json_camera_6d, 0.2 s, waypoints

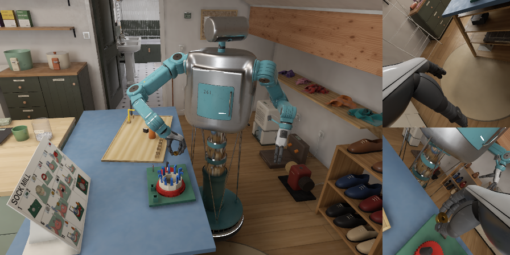R -78 127 1279, 0 90 44, 91 -18 37, 21, tips 15 26 124, 24 63 125, 6 63 125. L 445 137 1297, 0 82 58, 30 -55 78, 96, tips 15 12 123, 21 -106 124, 4 -106 125. Base. Camera 794, 1 -89 -45
{"right": {"position": [-0.078, 0.127, 1.279], "rotation": [-0.406, -0.404, 0.820, 0.914, -0.176, 0.366], "gripper": 0.021, "thumb": [0.015, 0.026, 0.124], "index": [0.024, 0.063, 0.125], "middle": [0.006, 0.063, 0.125]}, "left": {"position": [0.445, 0.137, 1.297], "rotation": [-0.955, -0.168, 0.244, 0.296, -0.553, 0.778], "gripper": 0.096, "thumb": [0.015, 0.012, 0.123], "index": [0.021, -0.106, 0.124], "middle": [0.004, -0.106, 0.125]}, "base": [0.000, 0.000, 0.000]}

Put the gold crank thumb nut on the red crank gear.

{"right": {"position": [-0.099, 0.153, 1.243], "rotation": [-0.618, -0.349, 0.705, 0.786, -0.266, 0.557], "gripper": 0.007, "thumb": [0.016, 0.038, 0.122], "index": [0.023, 0.057, 0.124], "middle": [0.006, 0.057, 0.123]}, "left": {"position": [0.445, 0.137, 1.297], "rotation": [-0.955, -0.169, 0.243, 0.296, -0.553, 0.779], "gripper": 0.096, "thumb": [0.015, 0.012, 0.123], "index": [0.021, -0.106, 0.124], "middle": [0.004, -0.106, 0.125]}, "base": [0.000, 0.000, 0.000]}
